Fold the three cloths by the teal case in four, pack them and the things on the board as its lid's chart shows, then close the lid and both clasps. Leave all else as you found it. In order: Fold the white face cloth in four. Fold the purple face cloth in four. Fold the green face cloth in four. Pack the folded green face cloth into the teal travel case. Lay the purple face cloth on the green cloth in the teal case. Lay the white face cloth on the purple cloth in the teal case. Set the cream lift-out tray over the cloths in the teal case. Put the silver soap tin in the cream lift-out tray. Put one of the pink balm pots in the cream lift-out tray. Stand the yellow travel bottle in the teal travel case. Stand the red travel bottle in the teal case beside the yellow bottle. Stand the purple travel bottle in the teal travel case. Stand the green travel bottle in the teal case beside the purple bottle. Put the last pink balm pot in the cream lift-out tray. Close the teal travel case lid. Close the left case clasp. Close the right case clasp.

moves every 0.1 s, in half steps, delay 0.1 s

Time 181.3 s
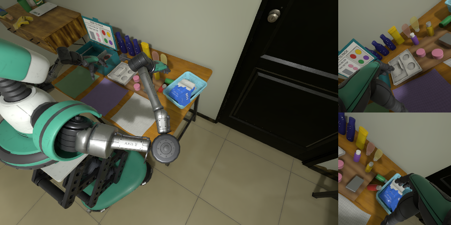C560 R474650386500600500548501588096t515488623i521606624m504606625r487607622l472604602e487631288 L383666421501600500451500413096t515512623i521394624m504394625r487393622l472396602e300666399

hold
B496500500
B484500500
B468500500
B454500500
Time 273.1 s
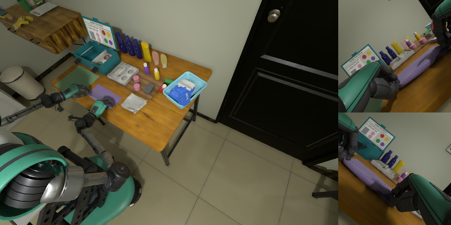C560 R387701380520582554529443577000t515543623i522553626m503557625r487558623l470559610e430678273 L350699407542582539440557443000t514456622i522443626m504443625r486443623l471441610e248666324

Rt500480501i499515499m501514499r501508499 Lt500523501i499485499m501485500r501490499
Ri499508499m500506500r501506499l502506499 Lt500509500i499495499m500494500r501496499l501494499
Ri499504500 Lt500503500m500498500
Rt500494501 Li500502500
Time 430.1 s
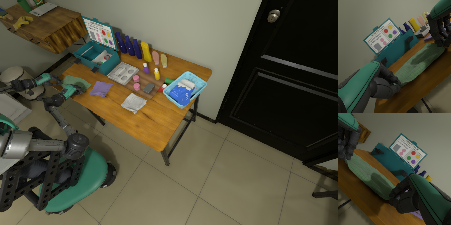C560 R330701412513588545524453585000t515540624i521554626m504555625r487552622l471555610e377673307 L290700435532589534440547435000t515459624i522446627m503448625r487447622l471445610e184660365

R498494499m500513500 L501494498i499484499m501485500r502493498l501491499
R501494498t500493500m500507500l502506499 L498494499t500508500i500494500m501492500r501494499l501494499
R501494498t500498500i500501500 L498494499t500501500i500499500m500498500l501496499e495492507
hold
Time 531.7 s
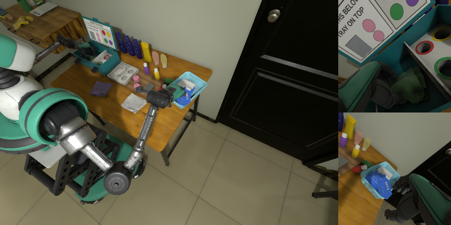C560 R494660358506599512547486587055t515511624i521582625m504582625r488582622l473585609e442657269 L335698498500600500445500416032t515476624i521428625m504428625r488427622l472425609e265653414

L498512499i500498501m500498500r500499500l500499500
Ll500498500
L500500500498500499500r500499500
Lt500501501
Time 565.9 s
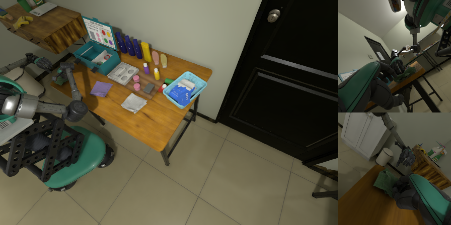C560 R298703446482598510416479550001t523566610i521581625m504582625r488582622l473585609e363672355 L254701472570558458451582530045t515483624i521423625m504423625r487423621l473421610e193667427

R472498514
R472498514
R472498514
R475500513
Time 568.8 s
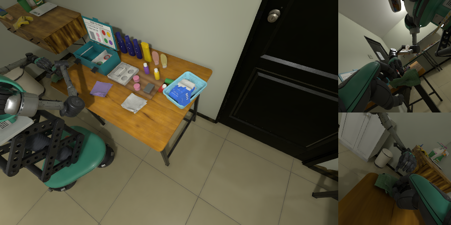C560 R286704452482598511416479550001t523566610i521581625m504582625r488582622l473585609e355673364 L254701472570558458451582530045t515483624i521423625m504423625r487423621l473421610e193667427

hold
hold
R500502500
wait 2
L502508501498500499500
L504518500
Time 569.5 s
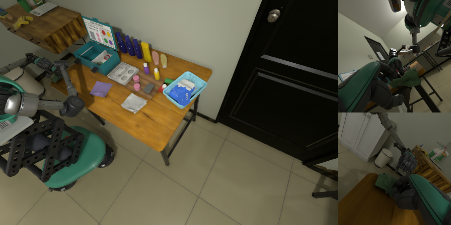C560 R286704452482598511416479550001t523566610i521581625m504582625r488582622l473585609e354673364 L254701472570558458451582530045t515483624i521423625m504423625r487423621l473421610e193667427

L506532501497500497500
L506540501
L508544501497500497500
L508542501497500497500
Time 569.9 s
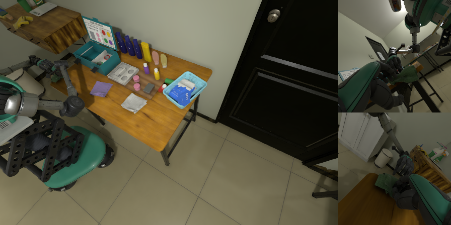C560 R286704452482598511416479550001t523566610i521581625m504582625r488582622l473585609e354673364 L255707472572555457452583528045t515483624i521423625m504423625r487423621l473421610e198668429

L506536501
L504526500499502497500
L503512499
hold
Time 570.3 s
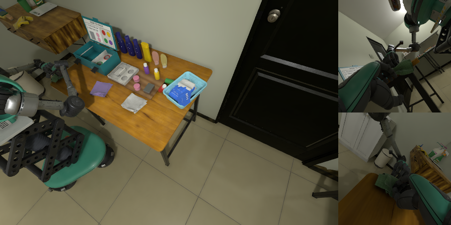C560 R286704452482598511416479550001t523566610i521581625m504582625r488582622l473585609e354673364 L257715472573553456455585527045t515483624i521423625m504423625r487423621l473421610e206668433

hold
hold
L501492503503498503500t500499500r500502500l500502500
L503480503504498506500t500493499i500503500m500502499
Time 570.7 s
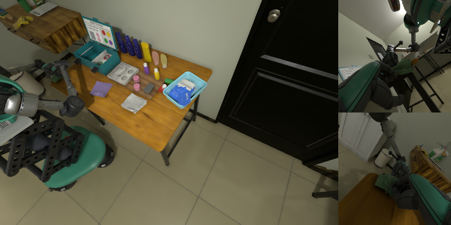C560 R286704452482598511416479550001t523566610i521581625m504582625r488582622l473585609e354673364 L257715472573553456455585527045t515483624i521423625m504423625r487423621l473421610e206668433

L504464502505500509500t500498500i500502500m500502500l500501500
L506454501505500509500t500496500i500502500m500502500r500501500l500501500e451494482
L507450503507500509500t501489498i500506499m500504499
L507452503506500511500t500499500i500501500m500501500
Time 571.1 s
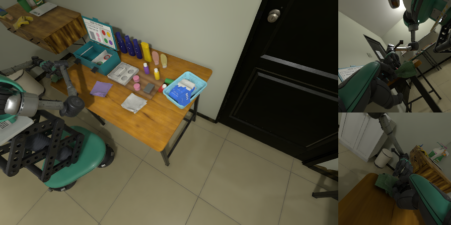C560 R286704452482598511416479550001t523566610i521581625m504582625r488582622l473585609e354673364 L258709472570558458450581530040t515480624i521425625m504425625r487425622l472423610e199668429

L506460502505500509500t500504500
L504472502504498506500t499507501
L504486502
L502494501
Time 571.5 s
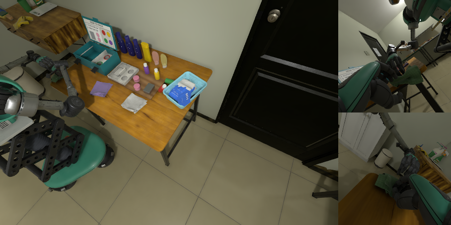C560 R286704452482598511416479550001t523566610i521582625m504582625r488582622l473585609e354673364 L259701473566565461444576533039t515480624i521426625m504426625r487425622l472423610e192666427

hold
hold
L504504500499502497500t500498500i500502500m500503500r500503500l500502500
L511510500496502494500t500495500i500504500m500505500r500505500l500504500
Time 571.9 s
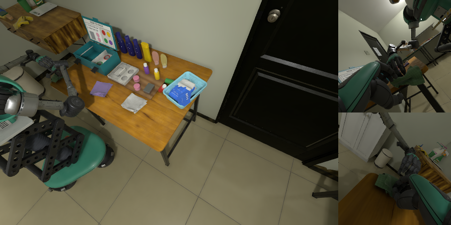C560 R286704452482598511416479550001t523566610i521581625m504582625r488582622l473585609e354673364 L260701473566564461445577533039t515480624i521426625m504426625r487426622l472424610e193666428

L519516502493500491500r500505500
L524518504492500488500t500496500i500504500m500503500r500504500l500504500
L527520503491500485500t501494499r500502500
L527520503493500486500t500500501i500501500
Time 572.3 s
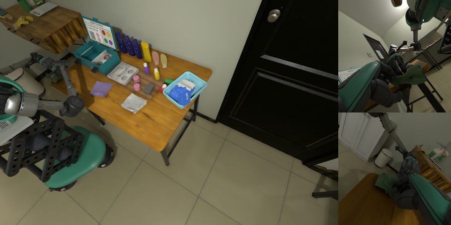C560 R286704452482598511416479550001t523566610i521581625m504582625r488582622l473585609e354673364 L264703473570557458451582529029t515475624i521431625m504431625r487431622l472428610e198668429

L521518502494500489500t500496500i500502500m500502500
L514512502497502492500t501489497i500506499m500504499
L509506499497502497500t500501500i500500501m500499500
L503502499498500499500i500498501m500498501
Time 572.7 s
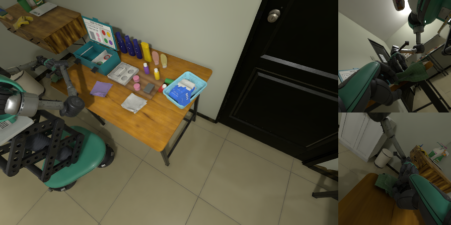C560 R286704452482598511416479550001t523566610i521581625m504582625r488582622l473585609e354673364 L268706473574550455457587526018t516467623i521435625m504434625r487431621l472429610e207669432

L500500500m500498501
Li500499500
Lt500497500i500504500m500503500r500503500l500503500
L505500498t500496499i500504499m500502499r500504500l500505500
L512500497t501487497i500508498m500504499r500504500
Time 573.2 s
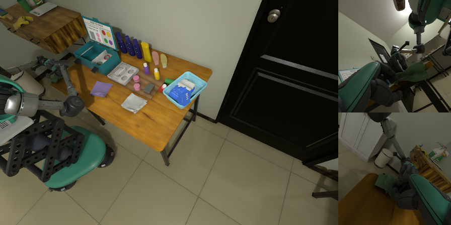C560 R286704452482598511416479550001t523566610i521581625m504582625r488582622l473585609e354673364 L268706473574550455457587526026t515474624i521433626m504432626r487432622l472430610e207669432

L518502494t500498500i500502500m500501500
L522502494502500501500t500492498i500505499m500503499
L524502490t499505502i500498501m500501501
L524500489m500501500
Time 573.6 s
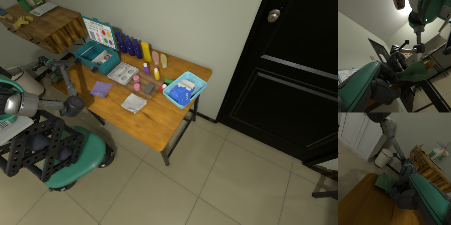C560 R286704452482598511416479550001t523566610i521582625m504582625r488582622l473585609e354673364 L272707472574550455457586526012t515465623i521439625m504436625r488436621l472434610e208670431

L523500488
L523500488t500502500
L520500489i500498500
L517500490m500499501
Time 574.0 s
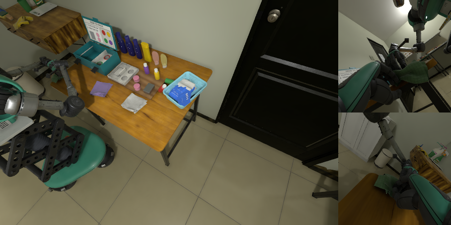C560 R286704452482598511416479550001t523566610i521582625m504581625r488582622l473585609e354673364 L276707470574550455457586526018t515470625i521438625m504437625r488436621l472434610e208672430

L512504492i500496501
hold
Li500495502
Li500495502
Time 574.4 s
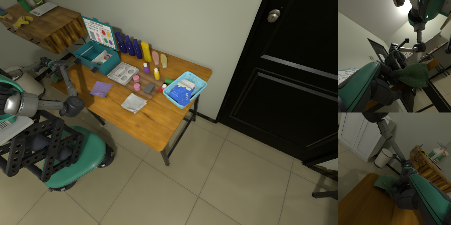C560 R286704452482598511416479550000t523566610i521582625m504581625r488580622l473584609e355673364 L277706469574550456457587526018t515470624i521438625m504437625r488436621l472434610e208672429

Lt500498500i500498501m500502500r500503500l500504500
Lt500496500i500503500m500505500r500505500l500506500
Lt500496500r500505500l500506500
Lt500496500i500503501m500505500r500505500l500506500
Lt500496500i500503500m500506499r500505500l500506500
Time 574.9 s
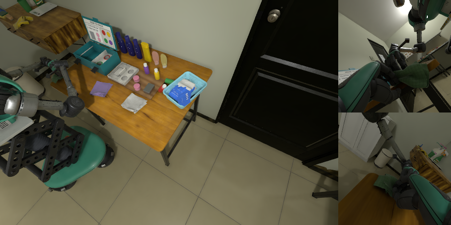C560 R286704452482598511416479550000t523566610i521582625m504581625r488580622l473584609e355673364 L277706469575550456458587526011t515466624i521441625m504439626r487441622l472441610e208672429

Lt500496500i500504500r500505500l501506500
Lt500496500i500499500m500501499r500505500l501506500
Lt500496500r500505500l500506500
Lt500496500r500505500
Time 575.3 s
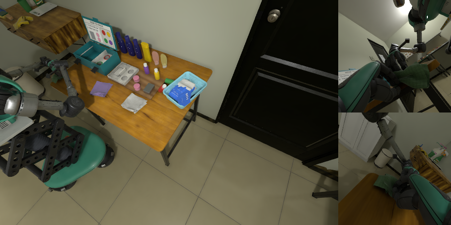C560 R286704452482598511416479550000t523566610i521582625m504581625r488580622l473584609e355673364 L277706469575550455458587526006t515462624i521441625m504440626r487447622l472447610e208672429

Lt500496500r500505500
Lt500495500r500504500
Lt500495500m500501500
Lt500495500
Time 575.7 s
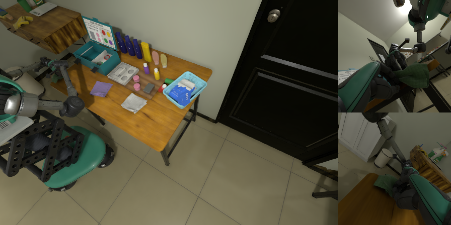C560 R286704452482598511416479550000t523566610i521582625m504581625r488580622l473584609e355673364 L277706469575550455458587526003t515458625i521440625m504439626r487452622l472451610e208672429

Lt501493498i500502499m500503499r500493500l500496500
Lt502481491i500510497m500507497l501493500
Lt504468484i499518493m500512495r500496500l500496500
Lt505466482i499521493m501513495
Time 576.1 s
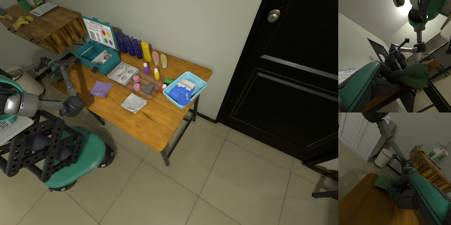C560 R286704452482598511416479550000t523566610i521582625m504581625r488580622l473584609e355673364 L277706469574550456458587526000t515451623i521439625m504441625r487447622l472446610e208672429

Lt504475486
Li499520492
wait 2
L499508497
L493506501
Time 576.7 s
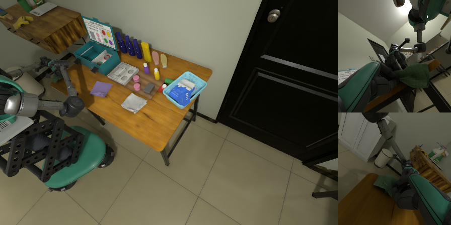C560 R286704452482598511416479550000t523566610i521582625m504581625r488580622l473584609e355673364 L278706469575550456458587526000t514442620i521440626m504443625r487448622l472446610e208672429

L490506504
L492504503
hold
hold
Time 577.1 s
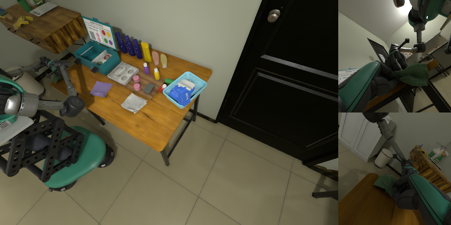C560 R286704452482598511416479550001t523566610i521582625m504581625r488582622l473584609e354673364 L276706470574550455457587526000t514442620i521440626m504444624r487448622l472446610e208672429

R500500500500500500500 L500500500500500500500
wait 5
L494500504
L486498507t504487493i499515494m500504498r500497500l500496500
L476498510t502510502i499502498m500494500r500492500l499489501
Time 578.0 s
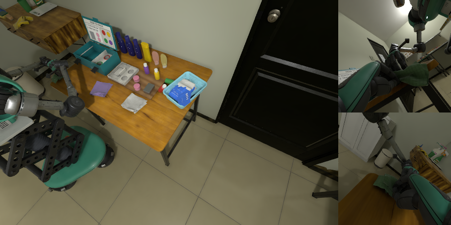C560 R286704452482598511416479550001t523566610i521582625m504582625r488582622l473584609e354673364 L276706470574550455457587526000t514442620i521440626m504444624r487448622l472446610e208672429

L472498510t501532505i500489500m500486501r500481501l500481500
L471498507t501536505i500487500m500487501r500485500l499484500
L472498504i500487500m500487500l501489499
L474500500t500514500m500493500r500493499l501494499
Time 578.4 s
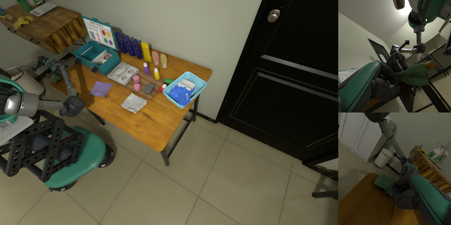C560 R286704452482598511416479550001t523566610i521582625m504582625r488582622l473584609e354673364 L270706472574550455457587526027t515472625i522430625m504431625r487431622l471427610e206670430

L477500497501500503500
L477502492502500505500
L477504488503500508500
L476504481503500508500
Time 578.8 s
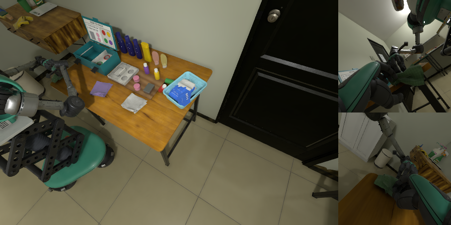C560 R286704452482598511416479550001t523566610i521582625m504582625r488582622l473584609e354673364 L266706471573552456456586527040t515480624i521425625m504426625r487425621l472423609e203670429

L477504477504500506500
L483506480505500504500
L490506483503500503500
L493502491
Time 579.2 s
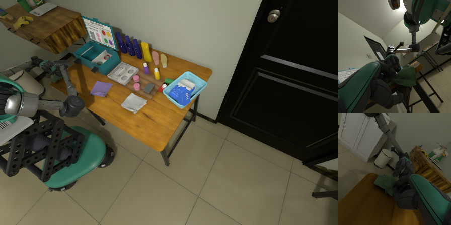C560 R286704452482598511416479550001t523566610i521582625m504582625r488582622l473584609e354673364 L261707468571557458452582529040t515480624i521425625m504426625r487425621l472423609e197670425

hold
hold
hold
L498500499499498497500t500502500i500498500m500498500r500498500l500498500
L494502498498496495500
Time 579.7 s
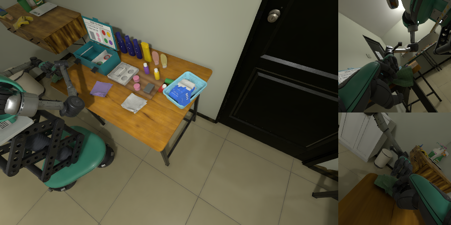C560 R286704452482598511416479550001t523566610i521582625m504582625r488582622l473584609e354673364 L260708466570557458451582529040t515480624i521425625m504426625r487425621l472423609e195670424

L491504496498494495500t500502500
L491506496497492492500
L491504496496490490500
L492504494496490490500
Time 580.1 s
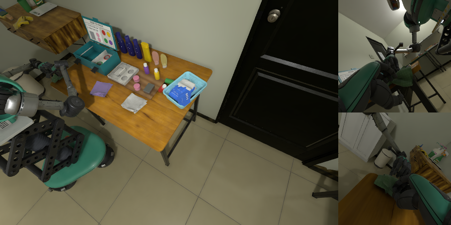C560 R286704452482598511416479550001t523566610i521582625m504582625r488582622l473584609e354673364 L259708466574554460453584526044t515482624i521423625m504424625r487423621l472421609e195671422

L492504494497490492500
L493504497497490492500
L495504496496490490500
L495504496496490490500
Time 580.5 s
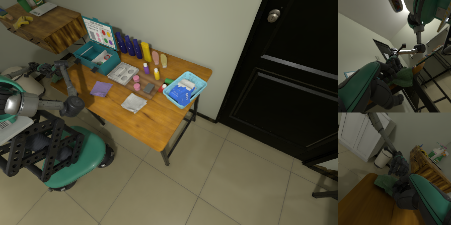C560 R286704452482598511416479550001t523566610i521582625m504582625r488582622l473584609e354673364 L257709465581547465458589520044t515482624i521423625m504424625r487423621l472421609e194673418

L497504497496490490500
L496504498495490491500
L496502498496490490500e497504492
L497502497498492490500
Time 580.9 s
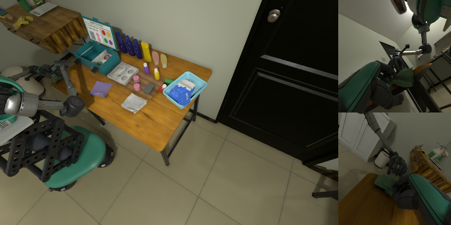C560 R286704452482598511416479550001t523566610i521582625m504582625r488582622l473584609e354673364 L257709465586540469463592514044t515482624i521423625m504424625r487423621l472421609e195675416

L497504497497492492500
L499502497497490492500
L499502497496490490500
L501500498496492490500
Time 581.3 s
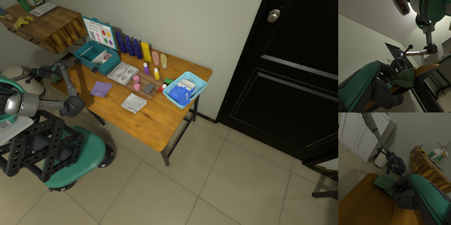C560 R286704452482598511416479550001t523566610i521582625m504582625r488582622l473584609e355673364 L256710465590534474468594510044t515482624i521423625m504424625r487423621l472421609e195676413

L506500496
L513500495
L522500490
L529500488
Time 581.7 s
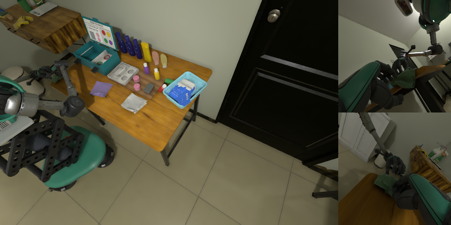C560 R286704452482598511416479550001t523566610i521582625m504582625r488582622l473584609e355673364 L257710464593529477472596507044t515482624i521423625m504424625r487423621l472421609e196677411

L537500485
L539500484
L534500486
L524500490
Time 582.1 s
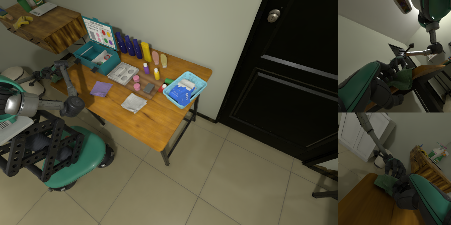C560 R286704452482598511416479550001t523566610i521582625m504582625r488582622l473584609e355673364 L264710461593529477472596507044t515482624i521423625m504424625r487423621l472421609e197679409

L512500497
hold
hold
L501500498i500501501
